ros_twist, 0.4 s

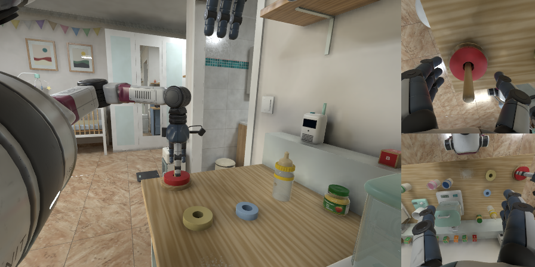R 460 -3 430, 0 0 -100, 0 100 0, 126, tips 0 -75 145, 23 74 147, 0 74 147, -23 74 147. L 470 378 72, 0 -1 -100, -26 -97 1, 103, tips 0 62 145, 23 -57 147, 0 -59 147, -23 -57 147. Camera 302 -240 324, 37 91 -21, 93 -37 3

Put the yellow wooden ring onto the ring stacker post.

right_twist: {linear: {x: 0.000, y: 0.000, z: 0.000}, angular: {x: 0.00, y: 0.00, z: 0.00}}
right_gripper: {position: 0.126}
right_thumb: {thumb_x: 0.000, thumb_y: 0.000, thumb_z: 0.000}
right_index: {index_x: 0.000, index_y: 0.000, index_z: 0.000}
right_middle: {middle_x: 0.000, middle_y: 0.000, middle_z: 0.000}
right_ring: {ring_x: 0.000, ring_y: 0.000, ring_z: 0.000}
left_twist: {linear: {x: -0.003, y: -0.105, z: 0.183}, angular: {x: 0.00, y: 0.00, z: 0.00}}
left_gripper: {position: 0.100}
left_thumb: {thumb_x: 0.000, thumb_y: -0.003, thumb_z: 0.000}
left_index: {index_x: 0.000, index_y: 0.000, index_z: 0.000}
left_middle: {middle_x: 0.000, middle_y: 0.000, middle_z: 0.000}
left_ring: {ring_x: 0.000, ring_y: 0.000, ring_z: 0.000}
